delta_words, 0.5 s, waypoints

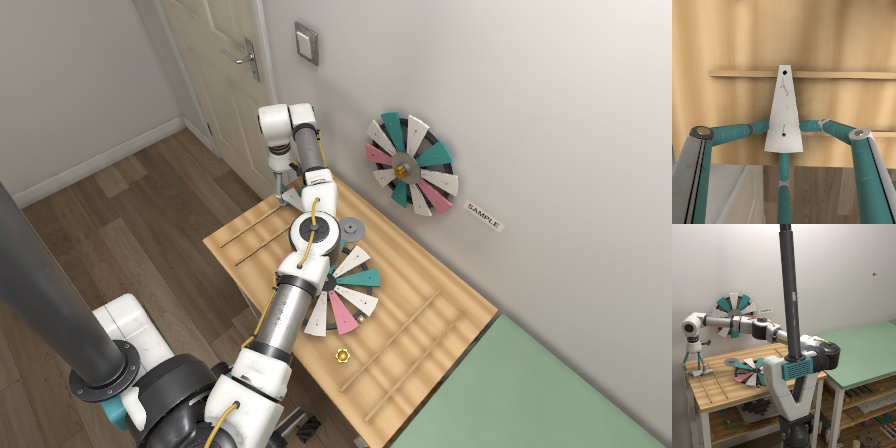R -141 852 684, 3 100 -1, -97 3 -23, 45, tips 0 -29 199, 25 15 199, -25 14 199. Camera 867, 0 83 56, 100 -1 0

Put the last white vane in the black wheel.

R right 7 up 22 near 19 cw 2 close 15t500509499i488493497m510494498
